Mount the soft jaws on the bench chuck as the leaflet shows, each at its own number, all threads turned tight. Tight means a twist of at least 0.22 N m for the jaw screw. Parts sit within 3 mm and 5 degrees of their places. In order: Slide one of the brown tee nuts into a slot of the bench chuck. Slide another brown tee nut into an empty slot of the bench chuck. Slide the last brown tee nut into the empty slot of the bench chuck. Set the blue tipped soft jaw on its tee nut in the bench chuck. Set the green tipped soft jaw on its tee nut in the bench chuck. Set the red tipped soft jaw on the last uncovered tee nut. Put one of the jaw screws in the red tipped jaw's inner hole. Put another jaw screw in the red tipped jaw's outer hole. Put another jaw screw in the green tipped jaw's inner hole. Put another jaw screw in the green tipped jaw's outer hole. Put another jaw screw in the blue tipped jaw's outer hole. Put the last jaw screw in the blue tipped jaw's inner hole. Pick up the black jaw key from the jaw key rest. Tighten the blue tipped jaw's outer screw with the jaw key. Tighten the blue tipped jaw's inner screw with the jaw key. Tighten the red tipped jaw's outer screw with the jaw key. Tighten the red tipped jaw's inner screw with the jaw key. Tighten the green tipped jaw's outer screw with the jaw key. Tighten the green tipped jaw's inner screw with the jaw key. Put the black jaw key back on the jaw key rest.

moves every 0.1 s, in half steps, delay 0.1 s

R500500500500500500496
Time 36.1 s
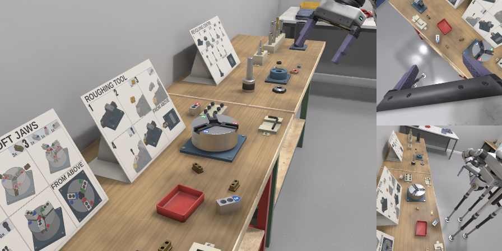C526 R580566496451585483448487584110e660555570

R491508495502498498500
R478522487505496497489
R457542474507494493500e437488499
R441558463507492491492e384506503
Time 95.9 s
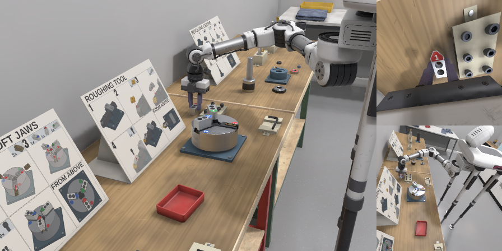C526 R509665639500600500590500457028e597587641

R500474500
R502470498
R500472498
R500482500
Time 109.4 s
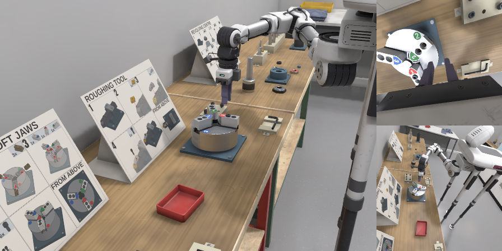C526 R535636588500600500543500590027e608575642

R503542607502504500500e553536508
R501542607502504500500
R503540607502504500500
R503540607
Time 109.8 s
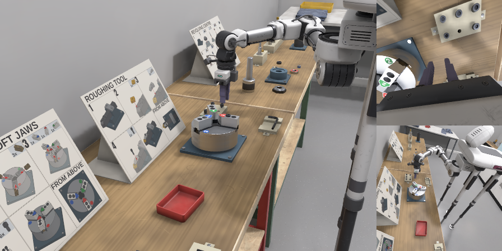C526 R536645611500600499545501589027e620583643

R503540606500504500500
R502536599
R501528577502504500500
R501520551
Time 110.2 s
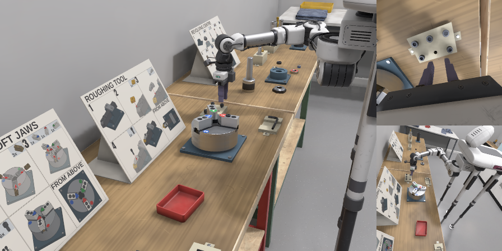C526 R537653633500600499547501588027e626588644

R501510524
R501502508
hold
hold
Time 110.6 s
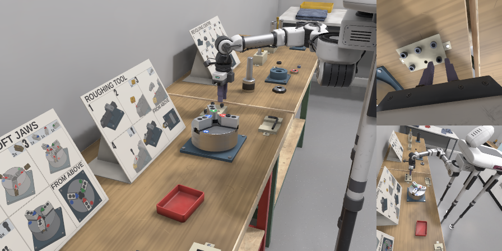C526 R537656640500600500548500587027e627589644

hold
hold
R500512498500500500497
R500524498
R500528498
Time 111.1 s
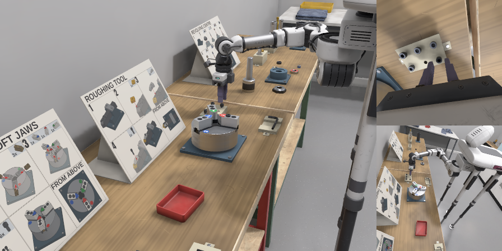C526 R537657640500600500548500587027e627589644

R498524500
R498514500
hold
hold
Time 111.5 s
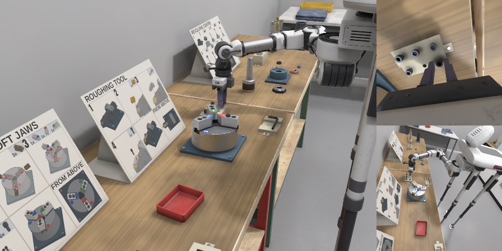C526 R537661640500600500548500588024e626592644

R500500500500500500476
hold
hold
hold
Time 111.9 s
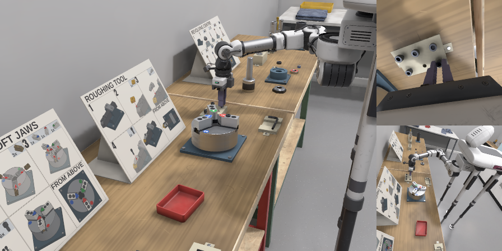C526 R537661640500600500548500588014e626592644

R500494500
R500480500
R502470500
R502468500
R500476500
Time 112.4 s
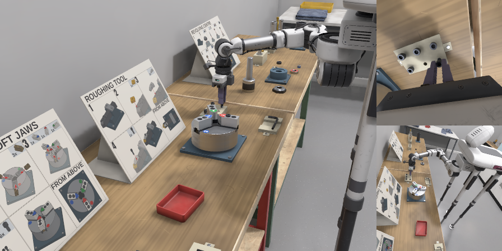C526 R537658640500600500548500587014e627590644

R500488500
hold
hold
R501478478
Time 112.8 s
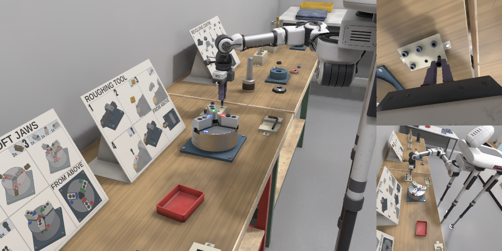C526 R537654640500600500548500587014e627588644

R501456452500498500500
R501450421500496500500e492480499
R502458399e486478498
R504462389498496500500e482478499
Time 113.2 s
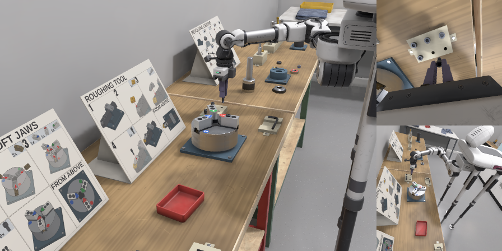C526 R537647630500600500547500588014e627584643

R504462387498496500500
R504462387500496500500
R504464387500496498500
R504464387498496500500
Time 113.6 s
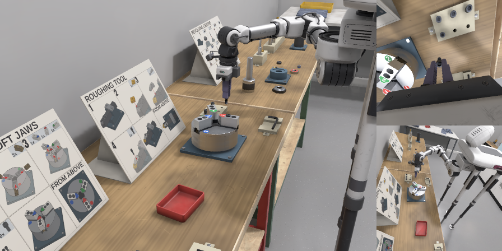C526 R538639607500600500545500589014e621579643

R504464387498496500500
R504462387498496500500
R502464387498496500500
R504472391500496500500
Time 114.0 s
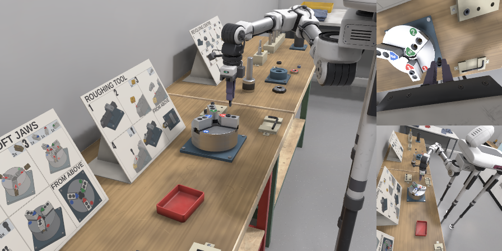C526 R539631582500600500542500591014e608571641

R502484399500496500500
R503502426
R500516458
R500516484498500500500
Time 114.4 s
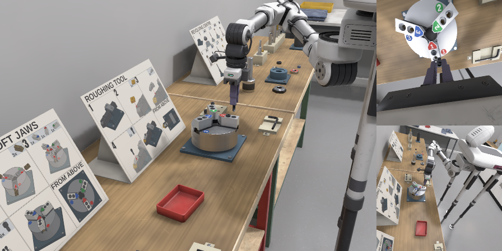C526 R540628562500600501540499592014e592564635

hold
hold
hold
R498504502
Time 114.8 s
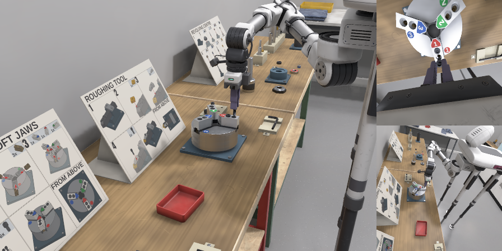C526 R540630560500600500540500592014e590565635

R496510501
R496514499
R498516500
R500516500e497514504
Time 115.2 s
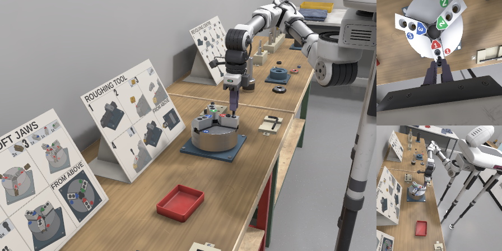C526 R539631560500600500540500592014e589566635

R500512500
R500510500
R500508500
hold
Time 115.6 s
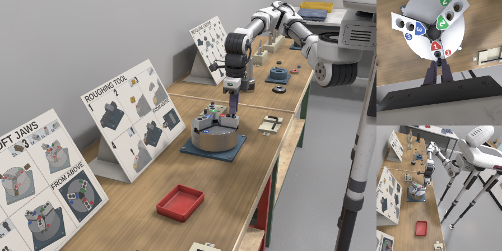C526 R539634560500600500540500592014e589568635

hold
hold
R500506500
R502514500
R502516500
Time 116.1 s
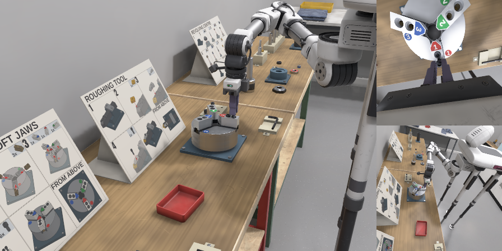C526 R539635560500600500540500592014e588568635

R500514500500500500511
hold
R500510500
hold
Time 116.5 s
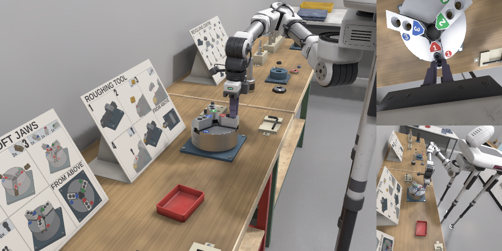C526 R539637560500600500540500592014e588569635

hold
hold
R498498502
R494480515500496500500
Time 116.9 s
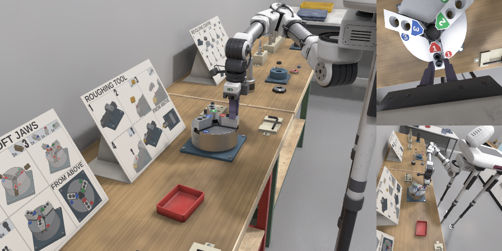C526 R539638560500600500540500592025e588569635

R489462535500494500503
R480468568500492500500
R470484597500490500500
R463498614500488500500
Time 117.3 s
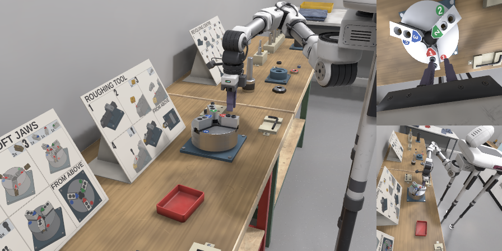C526 R537633568500600500536500593025e594569637

R465506616500488500500
R466520612502488500500
R466536608502488500500
R467552602502488500500
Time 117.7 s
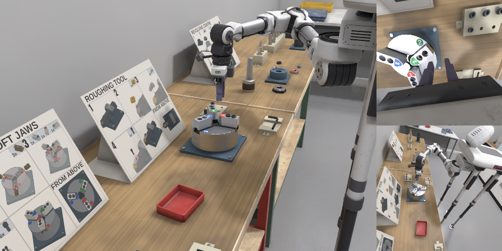C526 R529634592500600500528500596028e605574641

R470564597500488502500
R470570593500488502500
R471568589502490500500
R476554571502490500500
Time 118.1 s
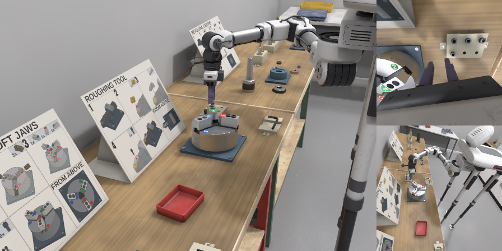C526 R523647613500600499519501598028e608583643

R483540550502492500500
R490520527
hold
hold
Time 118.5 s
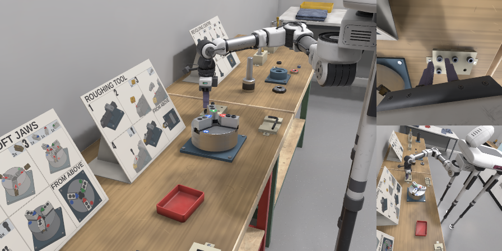C526 R519656625501600500514500599028e607588643

hold
R500500500
hold
R500506500500500500497
R500516500500500500497
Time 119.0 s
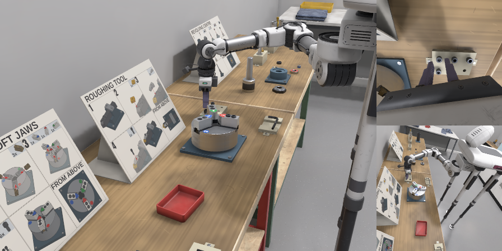C526 R519656625500600500514500599028e607588643

R500524500
R500524500e500520500
R500518500
R500508500
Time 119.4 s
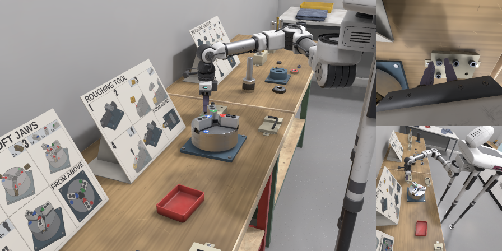C526 R519661625500600500514500599025e607591644

hold
R500502500500500500476
hold
hold
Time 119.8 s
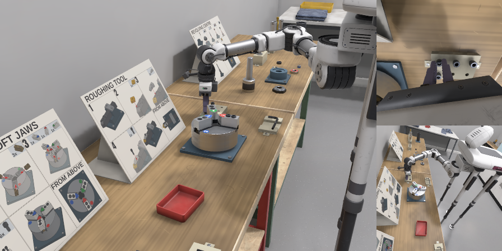C526 R519661625500600500514500599014e607592644

hold
R500494500
R500480500
R500470500
R500468500
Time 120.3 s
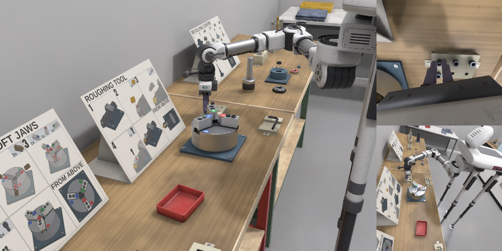C526 R519659625500600500514500599014e607591643

R500476500
R500488500
hold
hold
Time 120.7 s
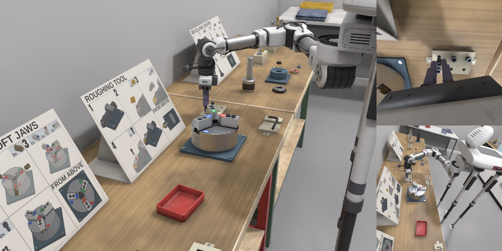C526 R519654625500600500514500599014e607588643

hold
R500476486500472502500
R503450466500444502500
R505436440500420500500
R507436422500406498500
